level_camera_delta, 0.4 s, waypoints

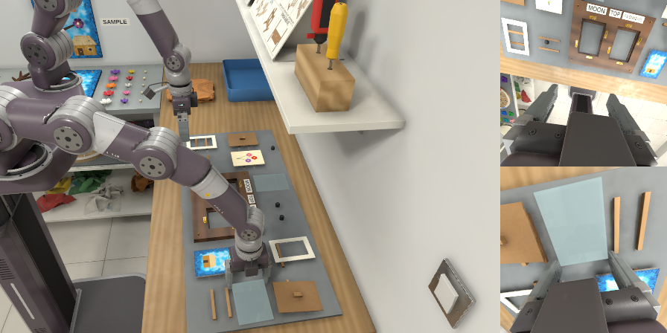R 21 883 608, 0 100 0, -98 0 -20, 89. L -182 630 967, 0 100 0, 17 0 -99, 94. Base. Camera 1709, 2 62 78, 100 -3 0

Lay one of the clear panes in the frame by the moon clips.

R465454589504457501494 L554582607501500489500 B500500500
